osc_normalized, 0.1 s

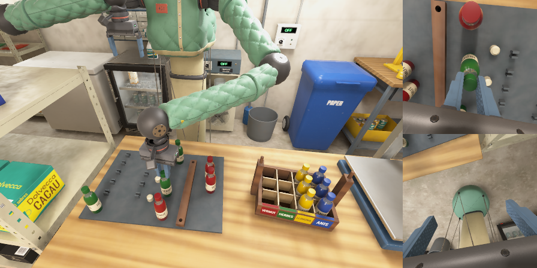R 488 -97 398, 0 0 -100, 0 -100 0, 110. L 871 152 126, 0 0 -100, -8 -100 0, 20. Base. Camera 1276 360 643, -77 -14 -62, -18 98 -1

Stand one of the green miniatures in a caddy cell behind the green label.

[0.003, 0.000, -0.001, 0.000, 0.000, 0.000, -1.00, -0.005, 0.022, 0.091, 0.000, 0.000, 0.000, 1.00, 0.000, 0.000, 0.000]
